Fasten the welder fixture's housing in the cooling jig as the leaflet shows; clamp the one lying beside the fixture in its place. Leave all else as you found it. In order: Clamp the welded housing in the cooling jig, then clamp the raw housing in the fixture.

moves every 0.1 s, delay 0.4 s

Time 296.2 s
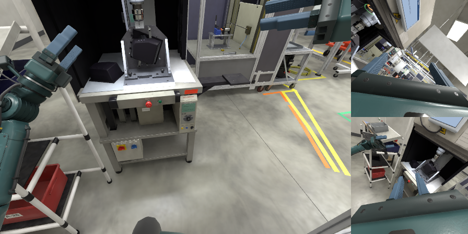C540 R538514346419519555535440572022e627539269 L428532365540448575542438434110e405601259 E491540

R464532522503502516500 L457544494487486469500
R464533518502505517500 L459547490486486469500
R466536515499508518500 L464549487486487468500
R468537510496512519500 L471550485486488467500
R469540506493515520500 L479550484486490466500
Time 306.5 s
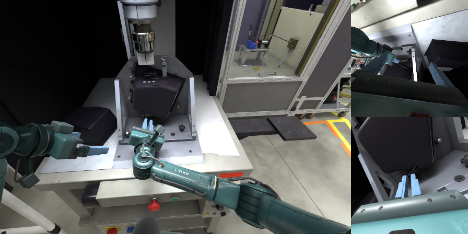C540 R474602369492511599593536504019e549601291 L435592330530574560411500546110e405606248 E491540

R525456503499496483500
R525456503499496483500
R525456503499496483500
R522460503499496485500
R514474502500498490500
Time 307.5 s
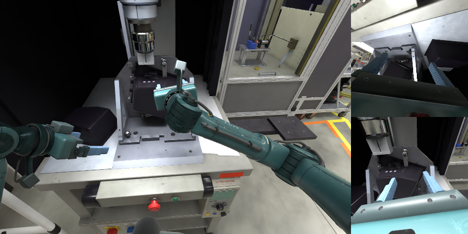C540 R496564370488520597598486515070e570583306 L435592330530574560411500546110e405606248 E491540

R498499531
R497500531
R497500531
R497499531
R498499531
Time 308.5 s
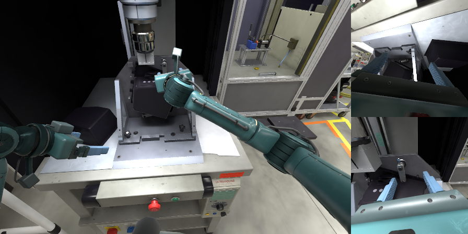C540 R494564395489520597598486514070e564577311 L435592330530574560411500546110e405606248 E491540

R517500501
R521500502
R527500502
R532500502
R529499502
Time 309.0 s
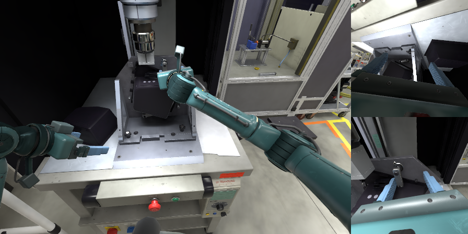C540 R497563397487519597598487516072e568576311 L435592330531574560411500546110e405606248 E491540

R511501500
R500501479
R502501457
R506501447
R504502449499500502540
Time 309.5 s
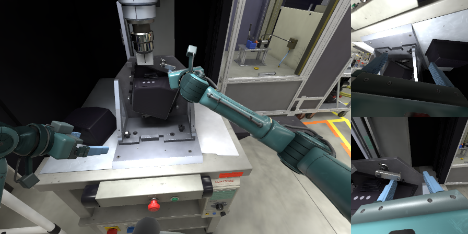C540 R505563397488519597598487515070e573576309 L435592330530574560411500546110e404606248 E491540

R492506461496499512500
R480510475493498524500
R472513488490498532500
R468514495489497536500
R466513499489497537500
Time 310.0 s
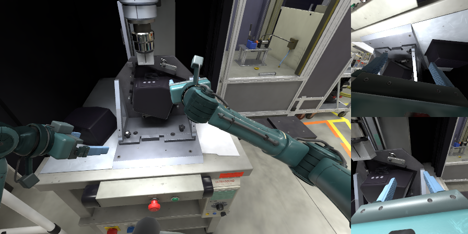C540 R505564374486520597599494515081e579582304 L435592330530574560411500546110e405606249 E491540

R467513499489497537500e474527482
R467512499490496537500e474527479
R468512498490496537500e474525477
R468511499490497537500e471523476
R468510499489497537500e468521474
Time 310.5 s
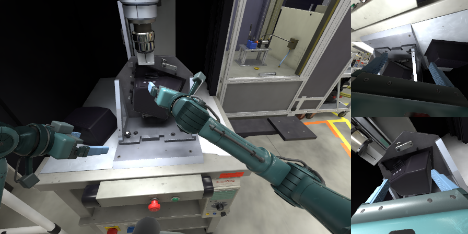C540 R488572371467523592581557515110e567595297 L435592330530574560411500546110e405606248 E491540

R468510499489496537500e466519472
R469510499490497537500
R470510499490497536500
R472509499490497534500
R482506499494498522500
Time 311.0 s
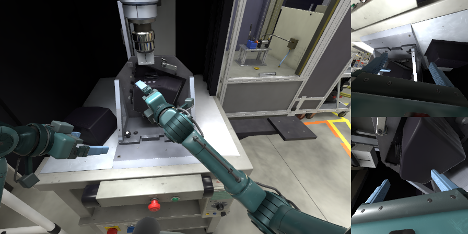C540 R471578370449511586525597503110e551607283 L435591330530574560411500546110e405606249 E491540

hold
R500500500
hold
R499500501
R496501506500499500500
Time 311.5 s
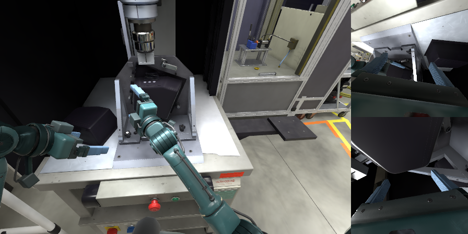C540 R460582370445497583479597490110e536611272 L435591330530574560411500546110e405606249 E491540

R493501511
R493502515
R494502517
R495501517
R495501518
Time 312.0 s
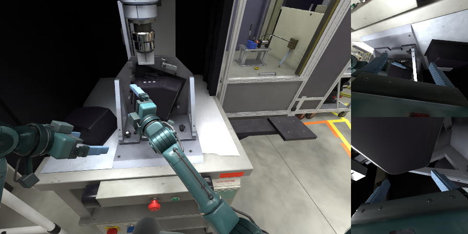C540 R458582372444496583480597490110e535610274 L435591330530574560411500546110e404606249 E491540

R496501517
R496501516
R497500510
R499500504
hold
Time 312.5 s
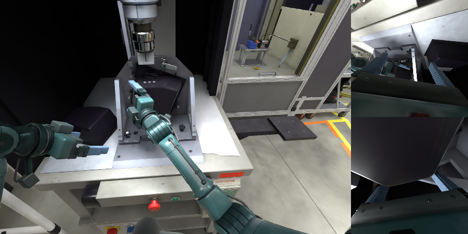C540 R456583382444496583480597490110e533605281 L435591330530574560411500546110e405606249 E491540

R501500500500500499480
hold
R500500500
hold
hold
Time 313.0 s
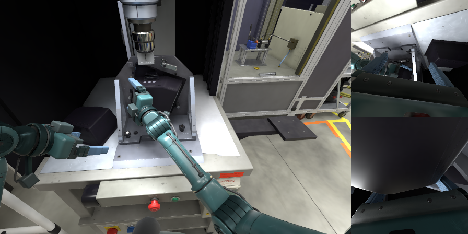C540 R455583384444497583480597490109e532604283 L435591330530574560411500546110e405606249 E491540

Re506499504
hold
R500500499e509498506
R501497491e509502501
R502494481e507508492
R502494470501500500500
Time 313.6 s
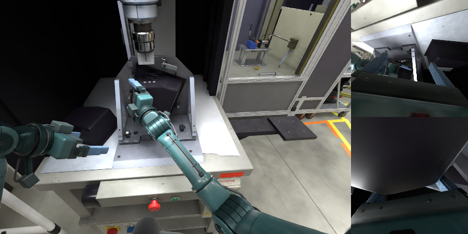C540 R455583384444497583480598490109e533603284 L435591330530574560411500546110e405606249 E491540

R503496464502500500500
R504498461
R506496461501501500500e508513473
R516491463496503500500e515510481
R527484466491505500500
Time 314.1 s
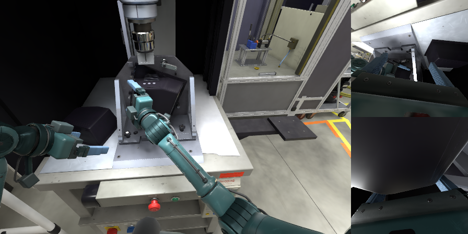C540 R456581375444496583480597491109e537608278 L435591330530574560411500546110e405606249 E491540

R535479468487506500500
R537477469486506499500
R538476470486506499500
R536479472487506499500e496499502
R524486481491504499500e498498506
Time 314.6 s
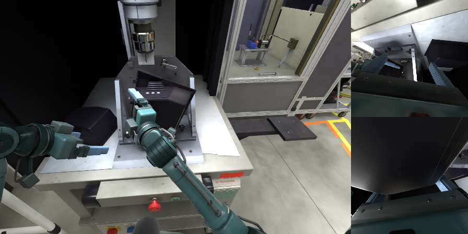C540 R464577356449503586478596484109e543614267 L435592330530574560411500546110e405606248 E491540

hold
hold
R499500500
hold
B496498497
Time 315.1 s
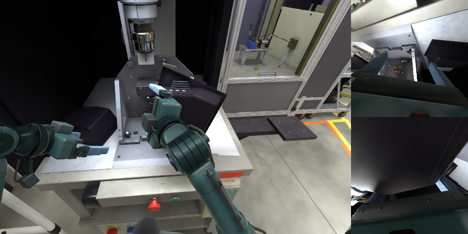C540 R481567342457522588476591466108e542614267 L435592330530574560411500546110e404606249 E491540

B489495491
B480491484
B471487478
B463484472
R501499499 B456481467
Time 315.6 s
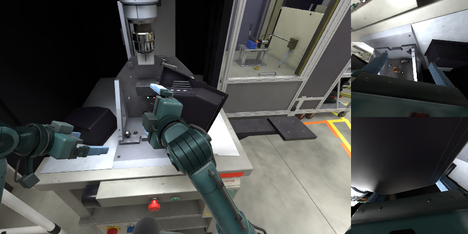C540 R481567342457522588477591466108e543614266 L435592330531574560411500546110e406606248 E491540

B449478461
B444476457
B440475454
B437474452
B435474450
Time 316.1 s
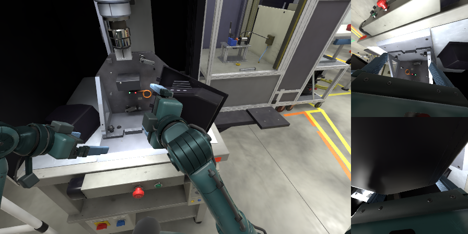C540 R480567342457522588476591466108e545614264 L435592330531574560411500546110e407606247 E491540

B434473449
B435473450
B438474452
B440475454
B445477458
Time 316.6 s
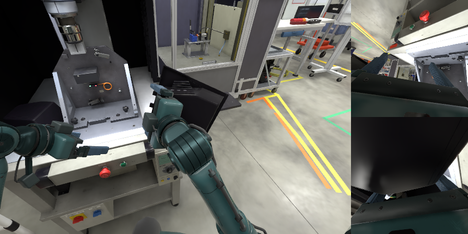C540 R480567342457522588476591466108e545614263 L435592330530574560411500546110e407606247 E491540

B450479462
B456481466
B464484472
B472487478
B481491485
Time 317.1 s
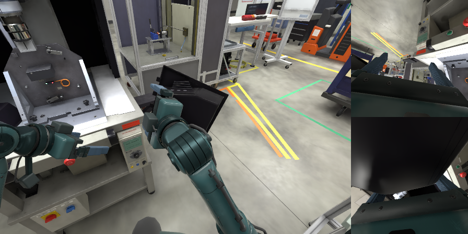C540 R480567342457522588476591466108e544614265 L435591330530574560411499546110e406606248 E491540

B489495491
B497498495
R499500501 B503496493
B507492485
B509486474
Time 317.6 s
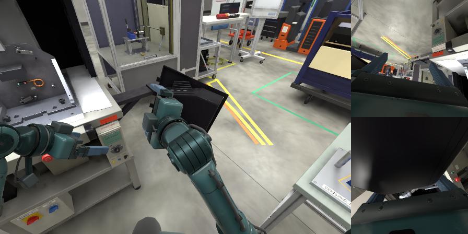C540 R480567342457522588476591466108e542614267 L435591330530574560411499546110e404606249 E491540

B512481465
B515477457
B517473450
B519469443
B521466437
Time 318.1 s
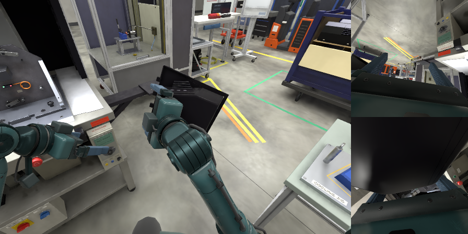C540 R480567342457522588476591466108e544614268 L435592330531574560411500546110e406606251 E491540

B523463432
B524462429
B525460427
B525460426
B525460426
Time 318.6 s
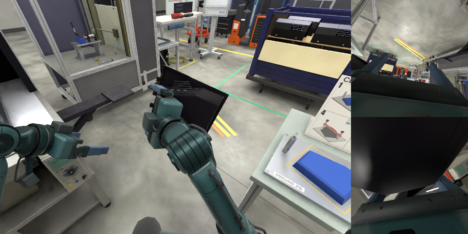C540 R480567342457522588476591466108e545614268 L435592330530574560411500546110e407606252 E491540

B524461427
B523462430
B522464434
B521467439
B520470444
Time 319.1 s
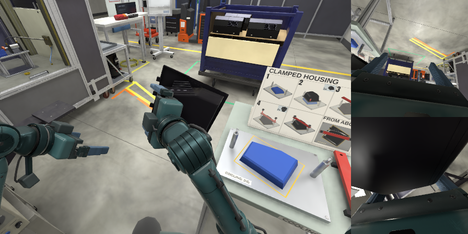C540 R480567342457522588476591466108e545614268 L435592330530574560411500546110e407606252 E491540

B517474450
B515478458
B512482466
B509487476
B505492484
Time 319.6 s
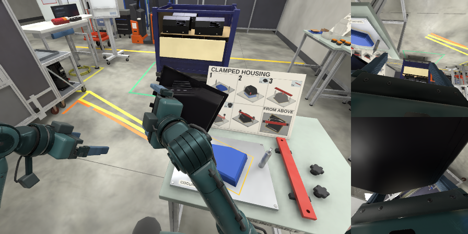C540 R480567342457522588476591466108e544614267 L435592330530574559411500546110e406606251 E491540

hold
hold
hold
hold
hold
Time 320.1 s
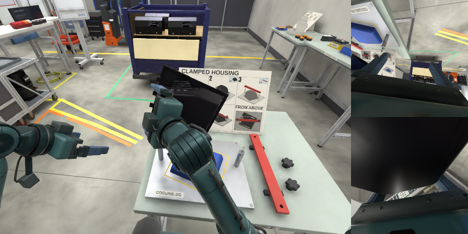C540 R480567342457522588476591466108e542614267 L435592330530574560411500546110e404606248 E491540

hold
hold
R508518493492500500500
R516537486485501500500
R520545483482501501500e518508477
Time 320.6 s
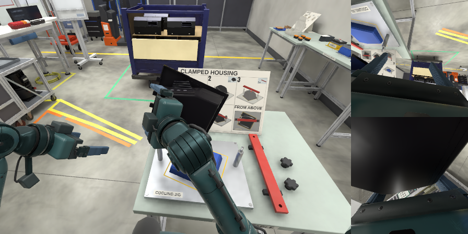C540 R480567342457522588476591466108e542614267 L435592330530574560411500546110e405606248 E491540

R519545483481501500500e520506480
R519545483481501500500e517505479
R518541483482501500500
R511526489489500500500
R504509496
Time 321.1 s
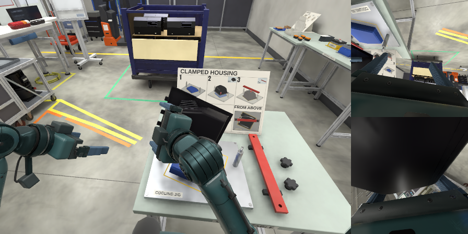C540 R488584336457542580474579445108e549617258 L435592330530574560411500546110e405606248 E491540

R500501500499500499500
R500499500
hold
R500501501499500500500
R501513507494501500500
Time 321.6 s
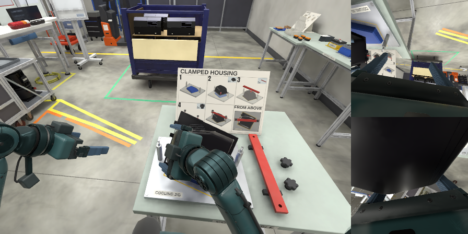C540 R493596331457554572473569433108e553618252 L435592330530574560411500546110e405606248 E491540

R501525513487502500500
R501529517484502500500
R501527518483501501500
R502524517482501501500
R502521516482500500500
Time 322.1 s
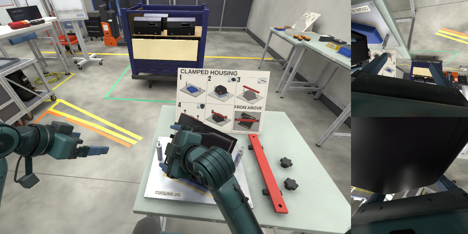C540 R493601334458561567472562427108e551618254 L435592330530574560411500546110e405606248 E491540

R502518515483500500500
R502516513484500500500
R501514511485500500500
R501513509486500500500
R501512508488500500500
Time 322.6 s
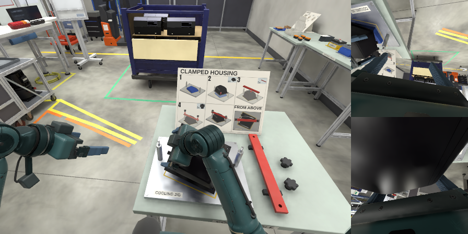C540 R494613343457578545469534411108e546615265 L435592330530574560411500546110e405606248 E491540

R501512507488500500500
R501512507489500500500
R500512506490499500500
R501511505492499500500
R501511504493499500500
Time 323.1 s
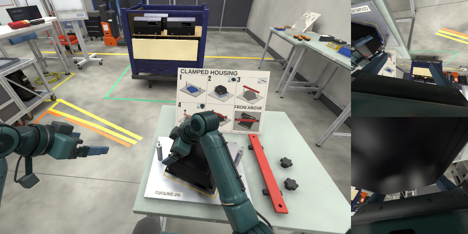C540 R494621347456586524468510406108e542611274 L435592330530574560411500546110e405606248 E491540

R501507503
hold
hold
R502501501502500500500
R504503501502501501500
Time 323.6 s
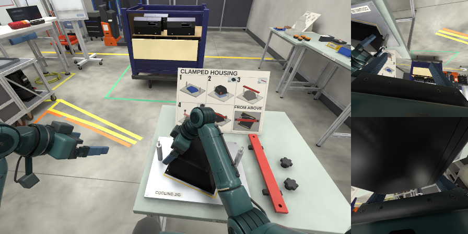C540 R494626349455589510468494405108e541608279 L435592330530574560411500546110e405606248 E491540

hold
R502502502501500500510
hold
R501500502
R498497503
R496492504e493497503
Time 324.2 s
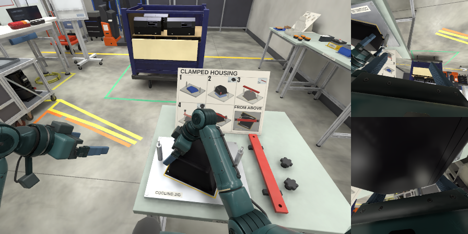C540 R495627349453588511467494406109e541609278 L435592330530574560411500546110e405606249 E491540

R499478503
R504464501501501500500
R513456500501504500500
R522457499500508500460e514494515
R531462499500512500460e531496515
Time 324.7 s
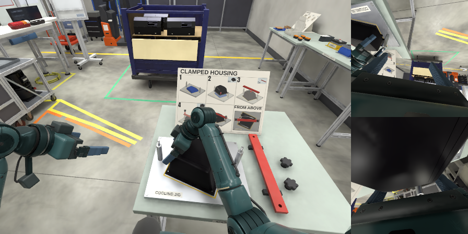C540 R494625350453588511468495406110e539608280 L435592330530574560411500546110e405606248 E491540

R539468499501516500460e542497512
R547479498501520500461e549499503
R551489498501522501500e554500495
R554496498501523501500e557500489
R555499498501523500500e559497485
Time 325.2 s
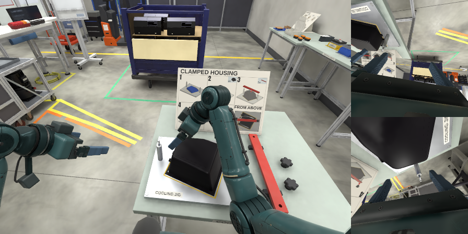C540 R505603350456588519454496411092e550605287 L435592330530574560411500546110e405606248 E491540

R555501498501523500500e559492481
R556501498501523500500e559488478
R556501498501523500500e555485475
R555501497501523500500e541489474
R555502497502523500500
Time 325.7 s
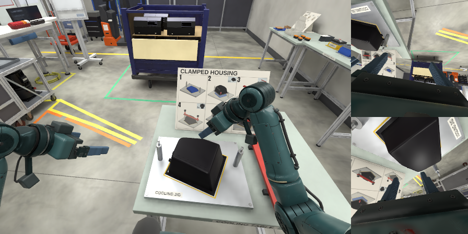C540 R532599349468587538422499437058e580603281 L435592330531574560411500546110e405606248 E491540

R555506497502523500500
R551515498501522500500
R545527498501520500500
R536538498501515500500
R527546498501511500500
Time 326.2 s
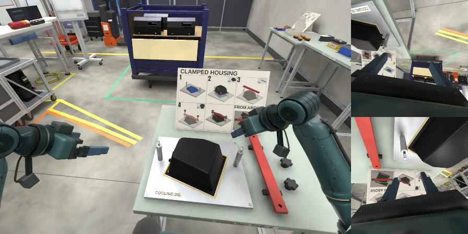C540 R562599347486585551403500475058e599599267 L435592330531574560411500546110e405606248 E491540

R519550498501508500500
R515547498500507499500
R509530499
R503511500
hold
